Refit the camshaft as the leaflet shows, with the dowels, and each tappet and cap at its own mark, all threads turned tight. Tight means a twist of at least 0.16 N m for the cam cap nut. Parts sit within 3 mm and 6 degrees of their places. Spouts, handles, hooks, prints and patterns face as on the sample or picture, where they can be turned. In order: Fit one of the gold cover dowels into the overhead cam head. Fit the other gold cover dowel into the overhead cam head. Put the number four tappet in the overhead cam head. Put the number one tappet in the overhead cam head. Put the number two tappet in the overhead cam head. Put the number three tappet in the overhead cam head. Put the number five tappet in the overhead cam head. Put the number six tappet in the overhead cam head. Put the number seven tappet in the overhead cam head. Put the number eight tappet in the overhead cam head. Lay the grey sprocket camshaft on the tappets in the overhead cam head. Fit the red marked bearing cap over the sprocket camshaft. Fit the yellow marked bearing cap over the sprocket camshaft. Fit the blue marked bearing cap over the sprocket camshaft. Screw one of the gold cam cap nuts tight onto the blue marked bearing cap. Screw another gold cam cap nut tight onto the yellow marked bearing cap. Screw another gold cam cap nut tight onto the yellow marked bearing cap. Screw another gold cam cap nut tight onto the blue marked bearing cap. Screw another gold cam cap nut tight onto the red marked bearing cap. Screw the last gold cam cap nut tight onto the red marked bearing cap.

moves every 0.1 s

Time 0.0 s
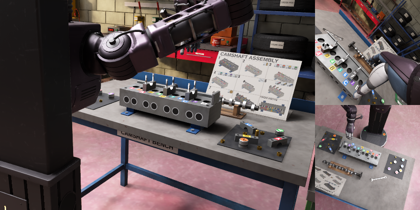C518 R528534530500600500537500593081t513490603i518589604m503590605r489590602l476588586e546494445

R499499500
Rm500499500
Ri498500500m500484499r500491501l500498501
R498500500i496500500m500463488r500464495l502480506
Ri496500500m501452468r502446473l505455497
Ri497500500m502463463r502455456l506448474
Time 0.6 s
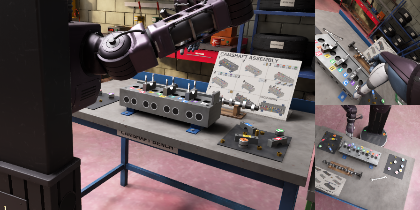C518 R528534530500600500537500593065t513490603i514589604m504545585r490544589l479555590e546494445

Rm502483472l504466460
Rr501496480l502488467
Rm500499494l500499487
Rm500500496r500501496l500500496
Rr500501496l500501498
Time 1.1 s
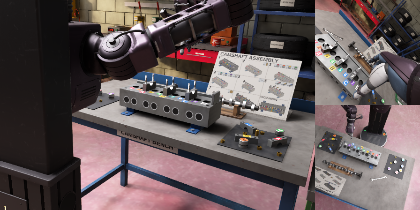C518 R528534530500600500537500593061t513489603i513589604m505537563r492533558l482532552e546494445

R495500500501501503500l500501498
R490501501501503509500r500500499
R483501502502506516500e501501499
R477500504502509523500e500500499
R471497505502512530500e500500499
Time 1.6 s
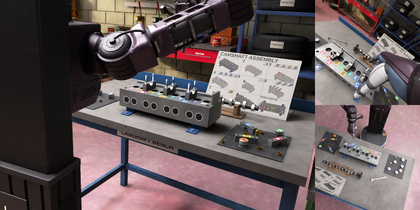C518 R520535531475597504545508589061t513489603i513589604m505537563r492534556l482533550e546494445

R466493506501515537500e501502499
R464488508500518542500e502503499
R463482510499522548500e502504499
R464474513497526555500e502504499
R469466515493529560500e502504498
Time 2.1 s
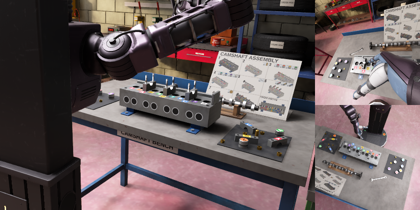C518 R501525537418551524551550570061t513489603i513589604m505537563r492534556l482533550e546495446

R478460518489531565500e502504499
R489455522486533570500e502504499
R502455524483534572500e502504499
R516458526479534575500e502504499
R530464527477534579500e502505500
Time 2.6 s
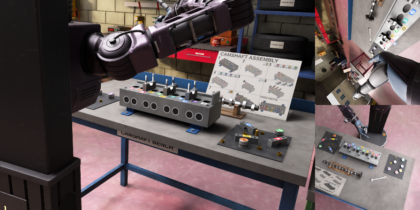C518 R502500550440464571484593533061t513489603i513589604m505537563r492534556l482533550e547496446

R544473526477534581500e503506499
R559485523478534581500
R574497519480536581500
R586510512483539580500
R598522501486542579500
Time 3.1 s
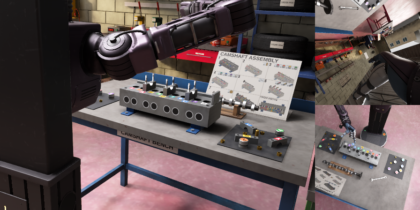C518 R540498560547484587415520549061t513489603i513589604m505537563r492534556l482533550e548499445

R603535487490545575500
R604547472492548571500e508518490
R595555459494548566500e508519489
R582559450495547560500
R566559444495545554500
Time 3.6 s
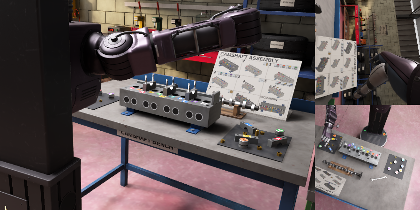C518 R588527541566569531494464593061t513489603i513589604m505537563r492534556l482533550e551507440

R549556443495541549500
R534550445496537544500
R521541451497532537500
R512533458497527531500
R506525467498521525500
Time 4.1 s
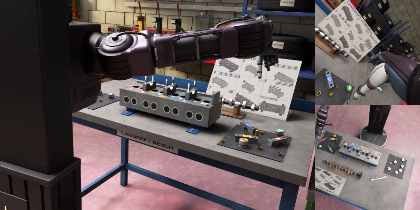C518 R600548517519598503559486580061t513489603i513589604m505537563r492534556l482533550e553513434

R502518476498516519500
R500511485498510512500
R499504492499505506500
hold
hold
hold
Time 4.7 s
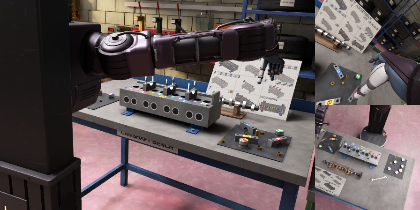C518 R600554510499600500572500569061t513489603i513589604m505537563r492534556l482533550e553514433

hold
hold
R498499500
R497499500
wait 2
R499499500
hold
R499500500t500505501i500495501
R499506500t500512501i500489501
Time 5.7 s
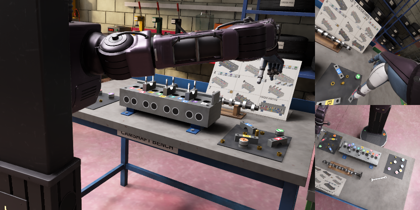C518 R600554510500600500572500569059t513490603i513588604m505537563r492534556l482533550e553514433

R499514500t500512501i500485501
R499525500t500513500i500487500
R499533500t500512500i500487500
R499543500t500512500i500489500e501510501
R499550500t500506500i500495500e501512503
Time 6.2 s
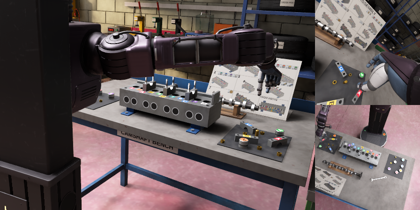C518 R600565510500600500572500569032t513508605i513568605m505537563r492534556l482533550e554518433

R498554500t500504500i500496500
R499553500
R499547500t500503500
R499538501t500505499i500495499
R498527500t501521495i502479494m500500498r500500498l501500498
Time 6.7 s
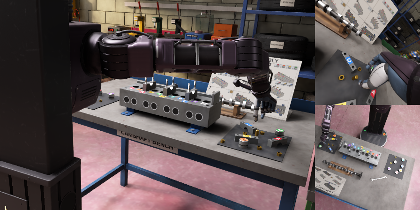C518 R600590510499600500572500569023t513514605i513563605m505537563r492534556l482533550e554525437

R499518500t500508499i500492499m500500499r500500499l501500499
R499509500t500497501i499506501m500500501r500501500
Rm500500501r500500501l500500501
hold
hold
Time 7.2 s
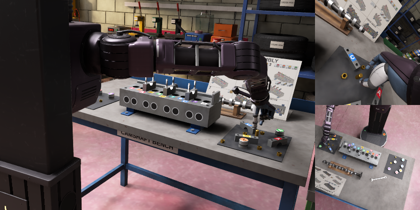C518 R600597511500600500572500569019t513518604i513562605m505537563r492534555l482533550e554527439

R498499499
Rt500499500
hold
R499502500t500506500i500496500
R499509500t500505500
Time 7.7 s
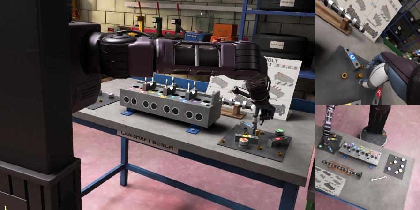C518 R600597510500600500572500569019t513517605i513562605m505537562r492534556l482533550e554527439

R499513500t500505500
R499514499t500505500i500496500
R499511500i500496500
R499507500t500504500i500496500
R499503500t500504500i500496500
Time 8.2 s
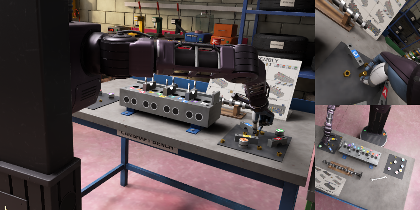C518 R600603511500600500572500569009t513525605i513556605m505537562r492534556l482533550e554530441

Rt500504500i500496500
Rt499504500i500496500
Rt500505500i501496500
Rt500505500i501496500
Rt500502499i500498499
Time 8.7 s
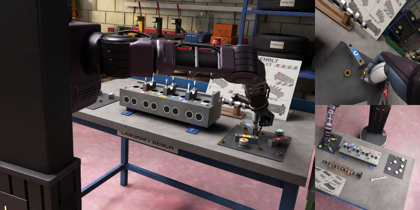C518 R600603510500600500572500569002t513529605i513552606m505537562r492534556l482533550e554530441

Rt501506498i501494498m500500499r500500499l500500499
R498499500t501510496i501490496m500500497r500500497l500500498
R498495500t501512496i501489497l501500498
R498490500m500500497l501500498
R494482500500497500500i502489496m500500497r500500498l501500498
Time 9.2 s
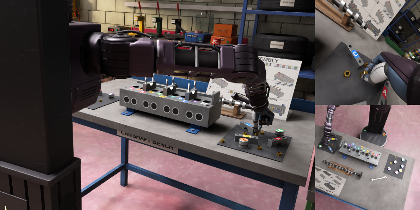C518 R600602510500600500572500569001t513531604i513551605m505537560r492534553l483533548e554529441

R488473502500493500500r500500498
R476465505500484500500m500500497r500500498l500500498
R466460507500475500500
R457457509500469500500m500500497r500500498l500500498
R452456510500466500500
